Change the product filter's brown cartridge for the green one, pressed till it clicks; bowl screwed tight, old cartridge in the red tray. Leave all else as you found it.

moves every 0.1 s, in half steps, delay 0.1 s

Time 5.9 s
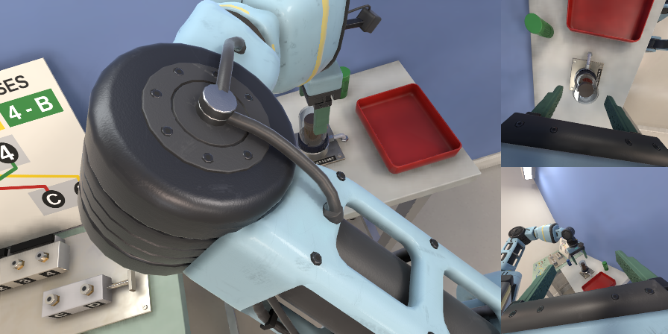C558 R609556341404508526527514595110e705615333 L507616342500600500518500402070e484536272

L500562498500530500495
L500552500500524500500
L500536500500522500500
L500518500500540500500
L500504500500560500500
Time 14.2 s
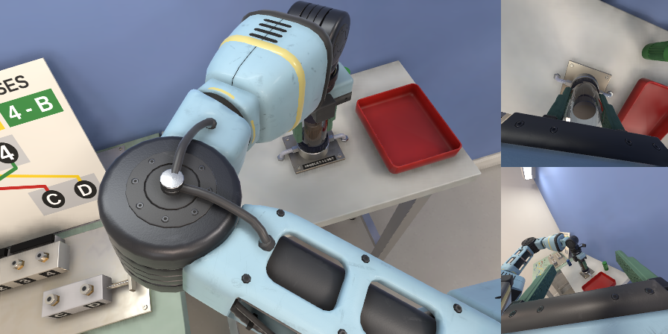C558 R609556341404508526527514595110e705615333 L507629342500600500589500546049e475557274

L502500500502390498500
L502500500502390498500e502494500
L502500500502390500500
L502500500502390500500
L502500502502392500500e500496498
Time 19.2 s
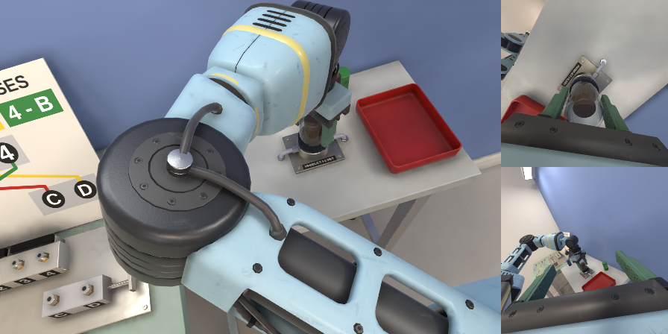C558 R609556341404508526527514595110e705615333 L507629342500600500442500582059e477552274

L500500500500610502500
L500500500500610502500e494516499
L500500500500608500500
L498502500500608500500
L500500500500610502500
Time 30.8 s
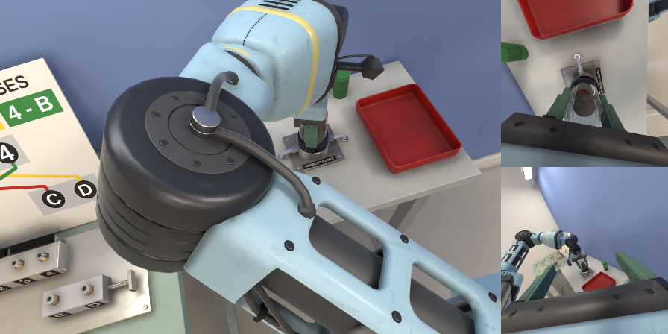C558 R609556341404508526527514595110e704615333 L507628341501600500491500400049e481544275

L500494500500392502500e511482504
L500494500500390502500
L500494500500398502500
L500494500500436502500
hold
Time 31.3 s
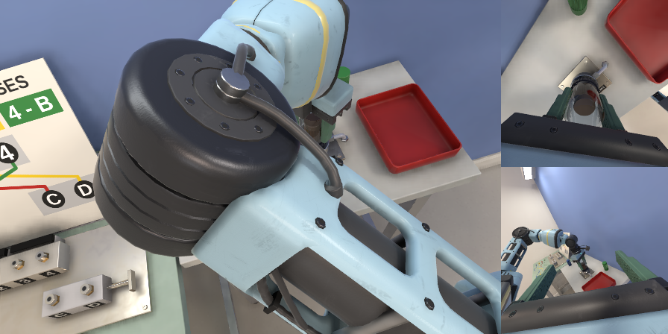C558 R609556341404508526527514595110e705615333 L507627342500600500576500435049e485538276

hold
hold
L500500500500500500500
L500496500
L500482500
L500466498
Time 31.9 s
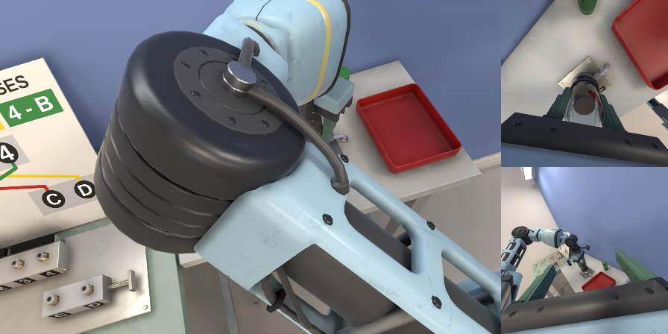C558 R609556341404508526527514595110e705615333 L507627342500600500579500439049e485537276

L500446498
L500434500
L500440500
L500456498
L500478500
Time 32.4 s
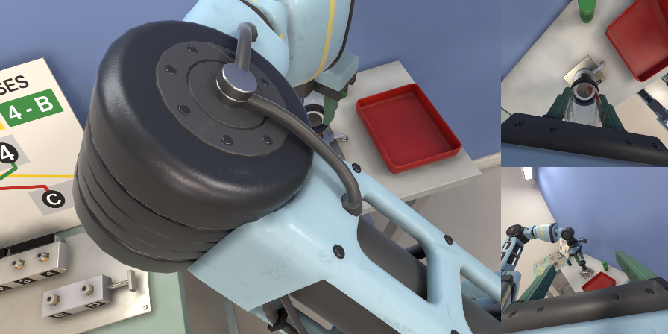C558 R609556341404508526527514595110e705615333 L507613341500600500579500439049e486533271

hold
L500500500
hold
L496500497
L476500486
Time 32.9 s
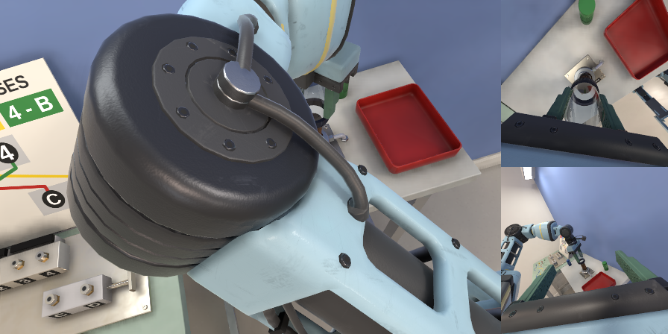C558 R609556341404508526527514595110e705615333 L507610341500600500579500439049e486532271

L452502473
L428506459
L413510451
L415530453
L430556461
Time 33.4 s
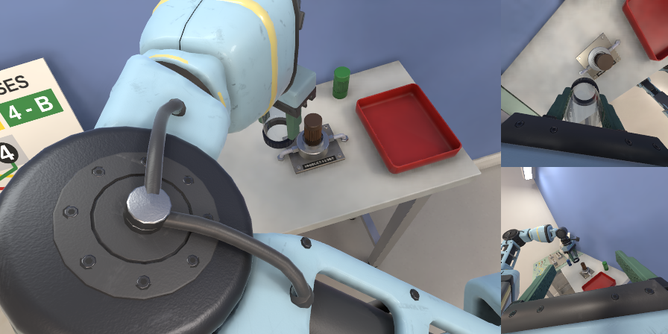C558 R609556341404508526527514595110e705615333 L490612332500600501579500439049e479536260

L457582476
L485594491
L498582500
L500562502
L500540500
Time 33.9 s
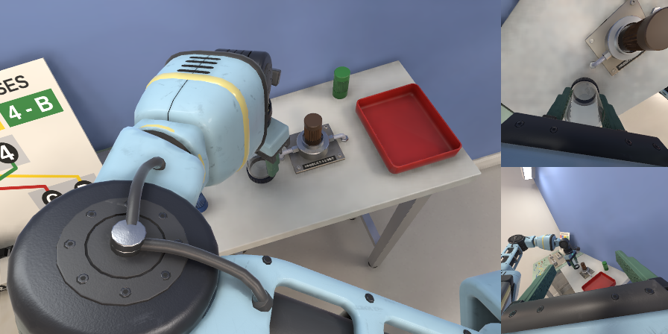C558 R609556341404508526527514595110e705615333 L482633328500600500579500439049e474545258

L500524500
hold
L500508500
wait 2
L500508500500500500519
hold
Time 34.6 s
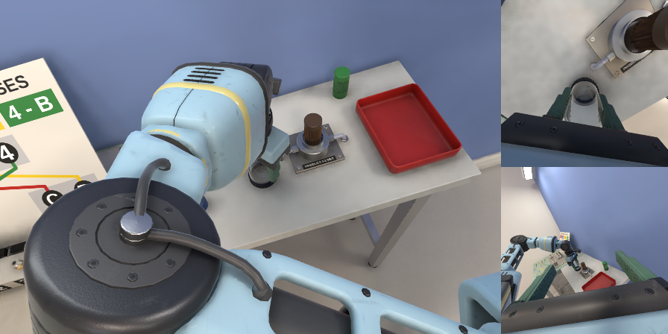C558 R609556341404508526527514595110e705615333 L482637328500600500579500439049e473547259

L500508500
hold
L500494500
L500476500500508500500
L500454500500520500500
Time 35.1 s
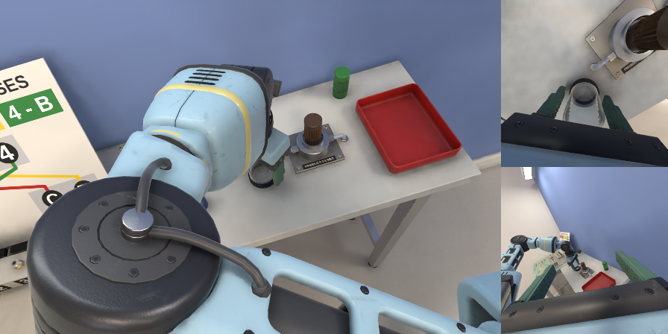C558 R609556341404508526527514595110e705615333 L482638328500600500579500438068e473547260

L500432498500530500500
L502422498500534500500
L506436503502536502500
L509458506502536502500
L513476506502538502500
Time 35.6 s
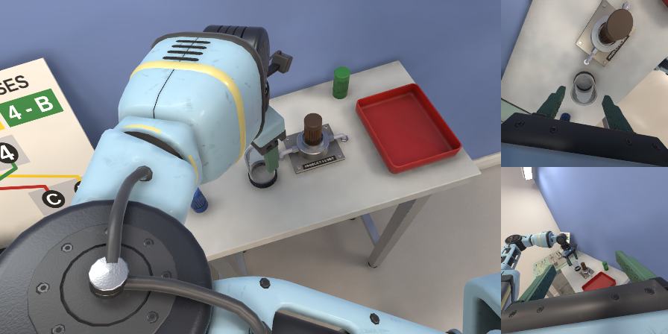C558 R609556341404508526527514595110e705615333 L483621328500600501559501420068e474543254

L515486507504538503500
L517492507506536503500
L519494507505536505500
L517496509503536505500
L517498509503536505500e498506502
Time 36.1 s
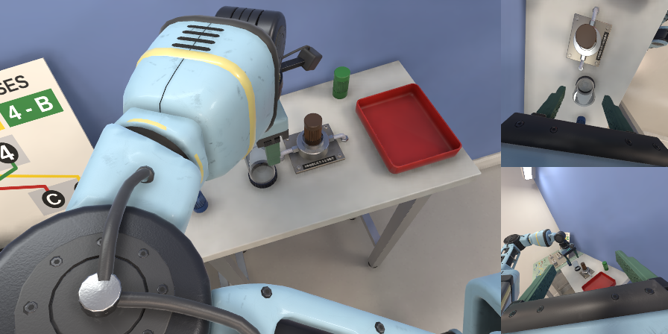C558 R609556341404508526527514595110e705615333 L487617330497600506528506404068e474542253

L519498509505536505500
L519498507505536505500
L519498507503538505500
L517498509503536507500
L517498509503536507500
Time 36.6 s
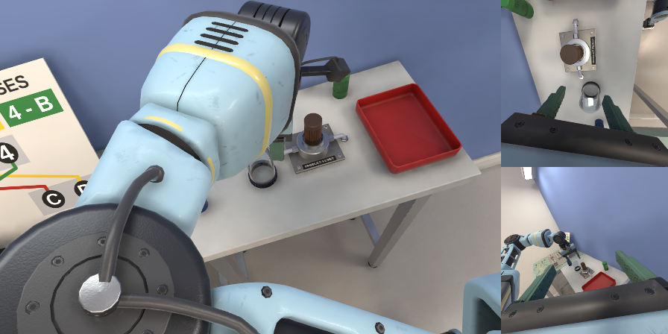C558 R609556341404508526527514595110e705615333 L492616332496599511492510401068e474543254

L519498507505536507497
L519498507505536507500
L519498509503536509500
L517498509503536509500
L519498509503536509500
